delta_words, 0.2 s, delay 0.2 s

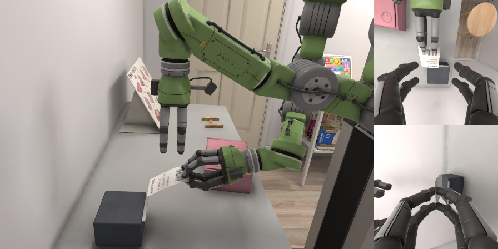R 23 392 591, -97 26 -1, 26 97 0, 0, tips 18 -5 146, 18 5 146, -18 5 145, -18 -5 145. L -17 283 566, 0 100 0, 3 0 -100, 70, tips 19 43 147, 18 -43 147, -18 -44 146, -18 43 147. Base. Camera 543, 2 40 92, 100 -6 0

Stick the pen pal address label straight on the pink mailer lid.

R right 61 away 82 cw 3t500523485i500466476m500467477r500533477 L right 0 tipaway 0 open 1i500500500m500500500r500500500
